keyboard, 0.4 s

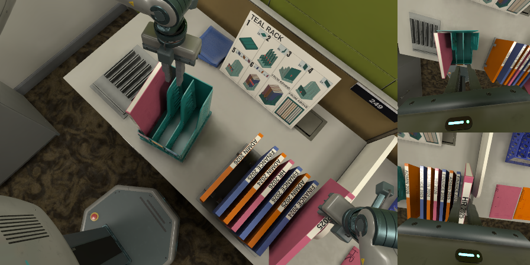R 345 761 -18, 8 99 8, 73 -1 -69, 18. L -68 682 345, -5 99 -11, 93 0 -36, 22. Camera 1139, 0 96 27, 100 0 0

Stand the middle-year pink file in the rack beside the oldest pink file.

R> a8 r92 s9 i7 l7 x18 L> d66 r66 s28 k4 q5 j1
